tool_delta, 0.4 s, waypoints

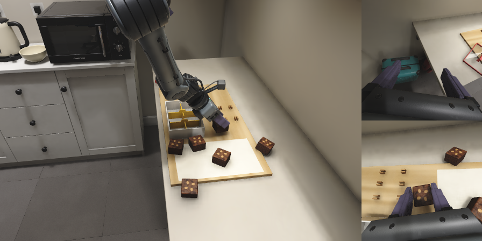R 146 549 728, 64 74 20, 30 0 -95, 43. L -79 405 1525, 68 68 -26, -36 0 -93, 94. Base. Camera 626, 0 61 80, 100 0 0

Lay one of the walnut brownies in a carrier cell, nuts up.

R500460450494501506499 L500500500
